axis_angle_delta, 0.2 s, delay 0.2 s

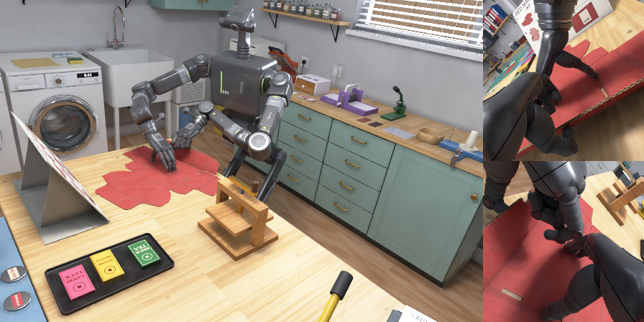R 512 -48 795, 2 3 -100, 1 100 3, 96, tips 15 -13 122, 21 106 124, 4 106 125, -13 107 122, -28 104 102. L 429 -34 824, 29 -1 -96, -96 3 -29, 28, tips 16 -15 107, 17 -73 107, 6 -44 74, -10 -40 66, -21 -39 60. Base. Camera 1498 888 1522, -77 -44 -46, -53 84 10

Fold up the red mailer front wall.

right position: -0.4 -0.1 -1.2; rotation: 0.43 0.85 -0.31 1.0; gripper: 8.8; thumb: 0.4 0.4 0.0; middle: 0.0 -0.3 0.2; ring: 0.0 0.0 0.0
left position: -0.4 0.0 -0.1; rotation: 0.18 0.98 0.00 0.9; gripper: 2.4; thumb: 0.0 -0.1 0.0; index: 0.1 0.8 0.0; middle: 0.0 0.0 0.0; ring: 0.0 0.0 0.0; little: 0.0 0.0 0.0
base: 0.0 0.0 0.0
